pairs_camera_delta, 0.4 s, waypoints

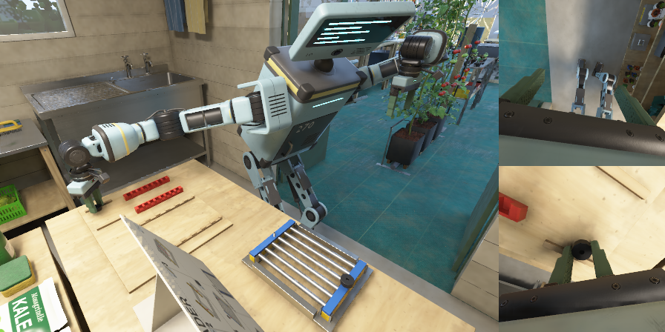R -528 139 900, 2 86 52, -8 52 -85, 29. L 548 -208 954, 2 86 52, -81 32 -50, 110. Base. Camera 597, -2 -86 -51

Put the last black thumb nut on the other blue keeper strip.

R: position x=+6 y=-45 z=-29 rotation rx=+0.0 ry=+0.6 rz=+0.3 grip=-11 | L: position x=+0 y=+0 z=-1 rotation rx=-0.3 ry=+0.0 rz=+0.0 | base forward=+0 left=+0 turn_left=+0.0
